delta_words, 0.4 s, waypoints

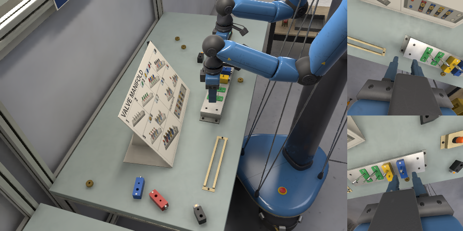R 148 813 1108, 0 100 0, 36 0 93, 38. L 79 812 845, 0 100 0, 14 0 99, 38. Base. Camera 953, -6 73 68, 100 9 0

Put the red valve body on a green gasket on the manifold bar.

R near 1 tipaway 0 L near 1 tipaway 0 B514534396
